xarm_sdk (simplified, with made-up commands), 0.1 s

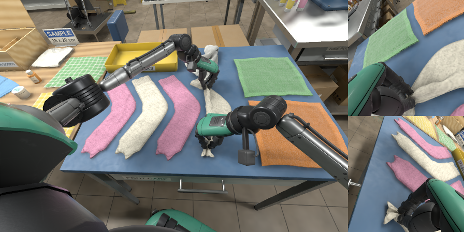R 382 86 815, 0 0 -100, -7 100 0, 0, tips 15 37 125, 22 50 126, 5 51 125, -12 47 121, -27 49 109. L 634 182 816, 0 0 -100, -60 80 0, 1, tips 16 -36 126, 22 -53 126, 3 -51 125, -12 -47 122, -28 -86 110. Base. Head 29 45. Camera 148 39 1271, 51 34 -79, 47 -88 -7
right.set_servo_cartesian([381.9, 86.3, 815.3, 179.9, 0.0, -175.9])
right.set_gripper_position(0)
right.move_thumb(15.3, 37.1, 124.6)
right.move_index(21.6, 50.2, 125.6)
right.move_middle(5.1, 50.6, 125.1)
right.move_ring(-12.5, 46.9, 121.2)
right.move_little(-27.1, 49.4, 109.5)
left.set_servo_cartesian([633.6, 182.1, 816.4, -179.8, 0.1, -143.1])
left.set_gripper_position(7)
left.move_thumb(16.0, -36.3, 125.5)
left.move_index(21.5, -53.0, 126.4)
left.move_middle(3.1, -51.2, 125.4)
left.move_ring(-12.3, -47.1, 121.5)
left.move_little(-27.8, -86.3, 109.9)
base.move(0.0, 0.0, 0.0)
head.move(28.5, 44.8)

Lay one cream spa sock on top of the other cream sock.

right.set_servo_cartesian([381.4, 86.2, 814.3, 179.9, -0.3, -175.9])
right.move_thumb(20.1, 76.5, 103.2)
right.move_index(18.4, 27.3, 114.3)
right.move_middle(5.0, 40.3, 119.4)
right.move_little(-27.0, 49.8, 109.1)
left.set_servo_cartesian([633.2, 182.5, 815.8, -180.1, -0.1, -143.1])
left.set_gripper_position(0)
left.move_thumb(20.5, -78.9, 101.8)
left.move_index(18.2, -28.6, 114.3)
left.move_middle(4.7, -40.4, 119.6)
left.move_ring(-12.2, -47.8, 121.6)
left.move_little(-27.7, -86.0, 110.1)
base.move(0.0, 0.1, 0.0)
